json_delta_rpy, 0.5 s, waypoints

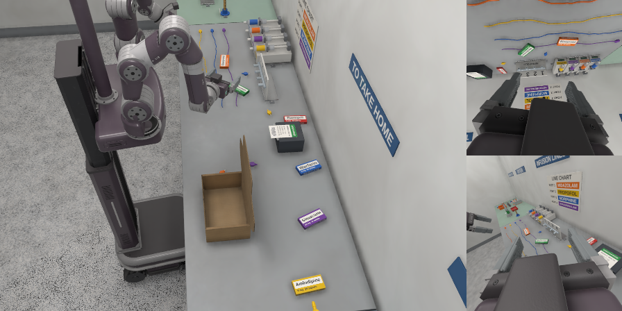R 396 -37 1212, 58 79 -19, 80 -60 -6, 94. L 300 407 1135, 68 1 -73, 23 94 23, 94. Base. Camera 126 -1282 2186, 16 65 -75, 97 -23 0

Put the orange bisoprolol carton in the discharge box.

{"right": {"position": {"x": 0.3, "y": 1.3, "z": 0.0}, "rotation": {"roll": 0.0, "pitch": -0.1, "yaw": 0.0}}, "left": {"position": {"x": 0.3, "y": 1.2, "z": -0.5}, "rotation": {"roll": 0.0, "pitch": -0.1, "yaw": 0.0}}, "base": {"forward": 70.3, "left": 116.7, "turn_left": 3.3}}
